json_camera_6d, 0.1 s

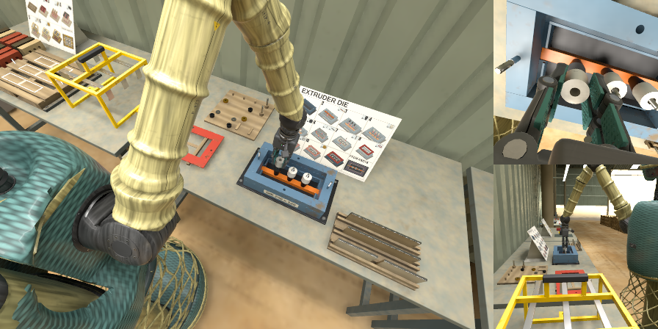R 135 -20 912, -5 57 82, 90 39 -21, 31. Base. Camera 863, 5 -57 -82
{"arm": {"position": [0.135, -0.020, 0.912], "rotation": [0.440, -0.723, 0.532, 0.897, 0.387, -0.215], "gripper": 0.031}, "base": [0.000, 0.000, 0.000]}

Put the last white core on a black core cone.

{"arm": {"position": [0.134, -0.011, 0.926], "rotation": [0.440, -0.723, 0.532, 0.896, 0.388, -0.215], "gripper": 0.000}, "base": [0.000, 0.000, 0.000]}
